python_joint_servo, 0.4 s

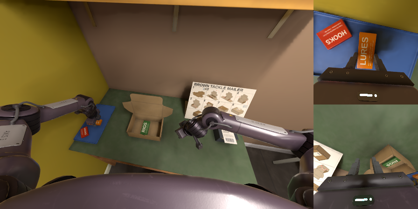R joints 55 55 -82 123 -59 -42 108, 408 -132 152, 36 15 -92, -54 84 -8, 36. L joints 70 48 -113 56 -50 -6 11, 514 496 21, 7 25 -97, 100 -5 6, 48. Torso joints 905. Base. Head 2 52. Camera 131 4 759, 61 2 -79, 4 -100 0
right.servo_j([0.960, 0.960, -1.440, 2.147, -1.031, -0.729, 1.877])
right.gripper.move(0.036)
left.servo_j([1.217, 0.844, -1.970, 0.969, -0.868, -0.111, 0.192])
left.gripper.move(0.048)
torso.move(0.905)
base.move(0.000, 0.000, 0.000)
head.move(0.036, 0.906)

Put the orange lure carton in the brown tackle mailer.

right.servo_j([0.960, 0.961, -1.440, 2.149, -1.032, -0.730, 1.878])
left.servo_j([1.323, 0.913, -2.004, 1.089, -0.929, -0.126, 0.219])
left.gripper.move(0.045)
head.move(0.037, 0.906)
